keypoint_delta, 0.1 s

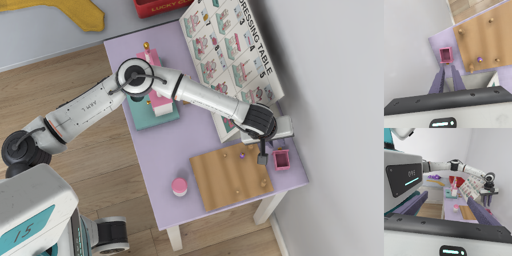R -84 1296 76, -19 17 97, 98 1 20, 128. L 226 1505 460, 30 95 7, -95 31 -9, 22. Base. Camera 2350, 0 95 32, 100 0 0

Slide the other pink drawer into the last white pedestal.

R500500500 L506518502500501500500501500 B500500500
